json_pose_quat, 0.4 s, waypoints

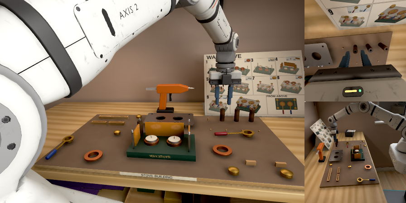R 732 -234 95, -1 0 -100, 14 -99 0, 34. Base. Camera -13 -204 329, 90 33 -30, 32 -94 -6
{"arm": {"position": [0.732, -0.234, 0.095], "rotation": [0.000, -0.998, -0.070, 0.003], "gripper": 0.034}, "base": [0.000, 0.000, 0.000]}

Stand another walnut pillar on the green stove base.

{"arm": {"position": [0.733, -0.233, 0.063], "rotation": [-0.001, -0.997, -0.071, 0.001]}}
